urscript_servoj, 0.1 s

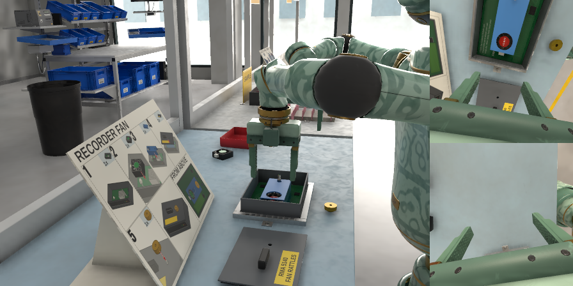R joints 120 67 -105 130 -115 107 -53, 379 -278 1005, -1 0 -100, -99 16 1, 110. L joints 115 31 -102 108 131 -99 6, 454 112 1000, 0 0 -100, -99 15 0, 76. Torso joints 293. Camera 449 990 1350, 14 -94 -30, -99 -14 -3
servoj([2.0873, 1.1711, -1.8246, 2.2640, -2.0044, 1.8747, -0.9336]) # right
rq_move(0) # right
servoj([2.0017, 0.5494, -1.7846, 1.8895, 2.2932, -1.7202, 0.1031]) # left
rq_move(78) # left
set_torso([0.293])

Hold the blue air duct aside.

servoj([2.0872, 1.1725, -1.8243, 2.2640, -2.0036, 1.8737, -0.9344]) # right
servoj([1.9909, 0.3920, -1.7712, 1.8109, 2.3005, -1.6882, 0.1644]) # left
